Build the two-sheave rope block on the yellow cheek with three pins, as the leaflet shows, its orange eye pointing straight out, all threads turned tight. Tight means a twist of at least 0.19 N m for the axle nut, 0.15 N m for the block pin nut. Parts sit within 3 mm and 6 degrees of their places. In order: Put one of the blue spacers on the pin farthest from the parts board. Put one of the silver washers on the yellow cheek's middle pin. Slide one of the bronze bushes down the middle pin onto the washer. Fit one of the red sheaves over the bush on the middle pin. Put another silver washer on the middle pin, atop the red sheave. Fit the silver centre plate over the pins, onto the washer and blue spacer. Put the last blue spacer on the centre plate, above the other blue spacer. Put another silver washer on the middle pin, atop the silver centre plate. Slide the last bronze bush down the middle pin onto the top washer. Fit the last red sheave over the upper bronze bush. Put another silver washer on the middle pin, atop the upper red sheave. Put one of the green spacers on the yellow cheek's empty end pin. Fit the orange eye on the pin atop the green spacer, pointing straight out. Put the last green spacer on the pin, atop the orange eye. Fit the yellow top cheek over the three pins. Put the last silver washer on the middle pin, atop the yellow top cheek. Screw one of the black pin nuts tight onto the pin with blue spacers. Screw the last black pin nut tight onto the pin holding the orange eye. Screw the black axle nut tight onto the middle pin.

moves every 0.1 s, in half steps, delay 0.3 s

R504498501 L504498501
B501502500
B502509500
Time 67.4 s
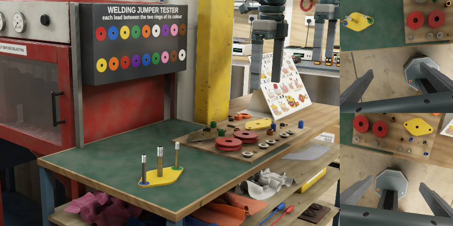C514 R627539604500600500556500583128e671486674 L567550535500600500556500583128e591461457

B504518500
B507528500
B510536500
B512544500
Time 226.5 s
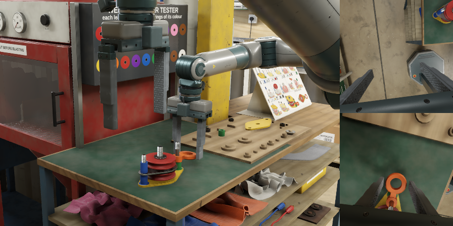C514 R515609551500600500584500446068e582534604 L488549434500600500556500583128e517477354

R504462503500500500497
R509430516
R519412534500500500497
R533408567
R548420596500502500495
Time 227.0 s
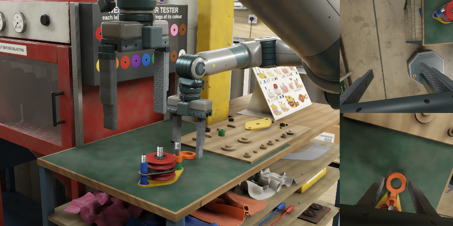C514 R515606551500600500584500446065e582532605 L488549434500600500556500583128e517477354

R562444624
R569466642500500500494e608478565
R574484651
R575492655500500500495
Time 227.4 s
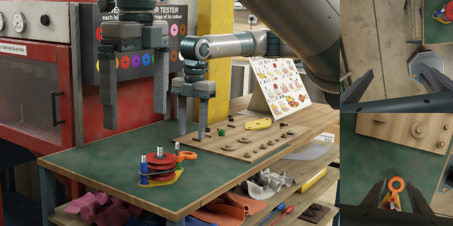C514 R520593562499600500584501446057e592524613 L488549434500600500556500583128e517477354

R575500653
R573504653500500498496
R572512648
R569522642500500498496
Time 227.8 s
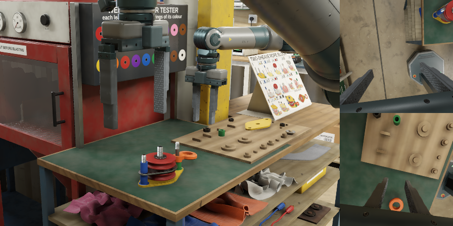C514 R531590586499600500584501446046e612523622 L488549434500600500556500583128e517477354

R563536629
R554550611502500500500e563520513
R539556580e541522507
R524556549e520518503
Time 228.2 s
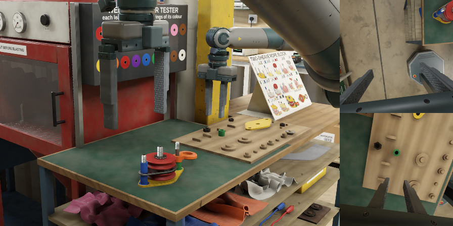C514 R542592609500600499584500446038e627525627 L488549434500600500556500583128e517477354

R512540522
hold
hold
hold
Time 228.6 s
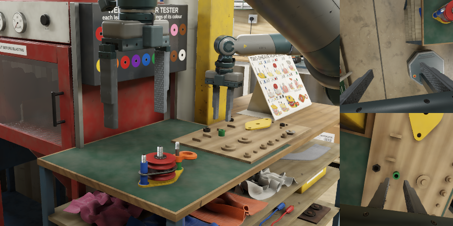C514 R548601622500600500584500446038e633528628 L489549434500600500556500583128e517477354

R502498498
hold
hold
hold
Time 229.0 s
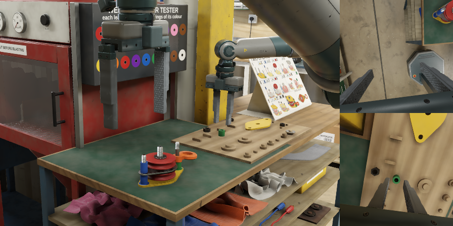C514 R548603623500600500584500446038e633529628 L488549434500600500556500583128e517477354

R500498498
R501498496
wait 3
R502510500
R502524500
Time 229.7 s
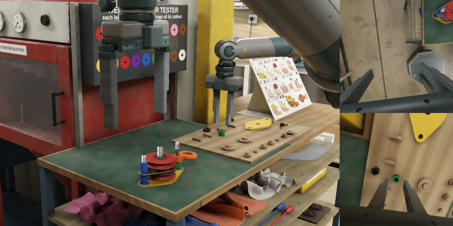C514 R548603622500600500584500446038e633528628 L488549434500600500556500583128e517477354

R502536500
R502542500
R502540498
R502534498
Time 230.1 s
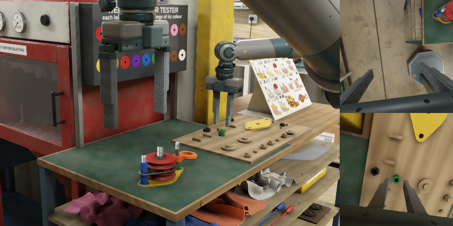C514 R548605622500600500584500446038e633530628 L489549434500600500556500583128e517477354

R502522498500500500500
hold
hold
R502500500500500500476
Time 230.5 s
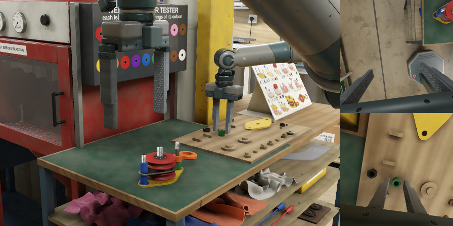C514 R548612622500600500584500446038e632533628 L488549434500600500556500583128e517477354

hold
hold
hold
hold
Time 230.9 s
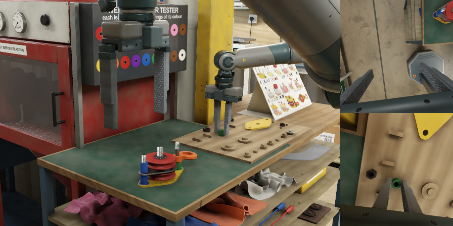C514 R548612622500600500584500446023e632533628 L488549434500600500556500583128e517477354

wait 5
R502482500
R502462500
R501428496
R498402489
R487386467
R473386443
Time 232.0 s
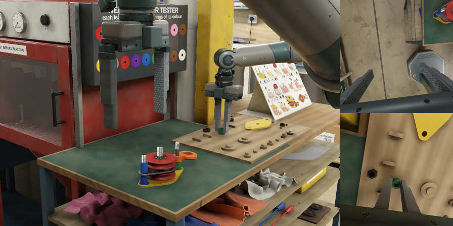C514 R548608622500600500584500446023e633531628 L488549434500600500556500583128e517477354

R457404409
R445426385e416460480
R434452365
R430472354500502500500
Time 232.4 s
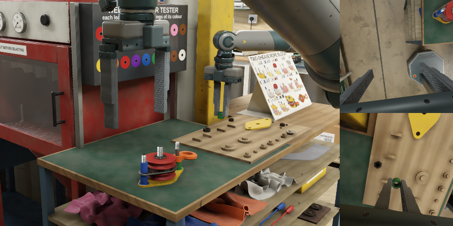C514 R544590615500600500584500446023e629524628 L489549434500600500556500583128e517477354

R425486347
R424494343
R424496343
R426498343
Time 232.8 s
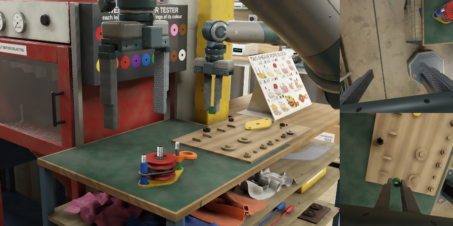C514 R535585596500600501584500446023e617520624 L488549434500600500556500583128e517477354

R426498343498500502500e375494424
R427500345
R431504356
R437508369
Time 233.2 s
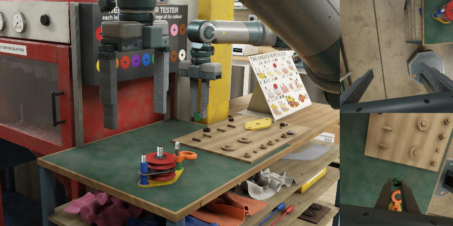C514 R522584571501600501584500445023e598520616 L488549434500600500556500583128e517477354

R453514398
R466518427
R483516458
hold
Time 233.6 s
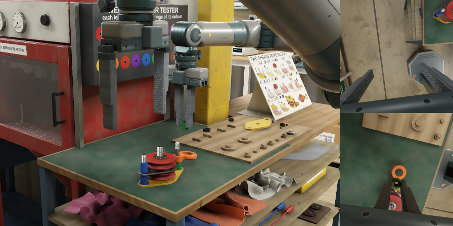C514 R510586546501600500584500445023e576520600 L488549434500600500556500583128e517477354

hold
hold
hold
R502510500
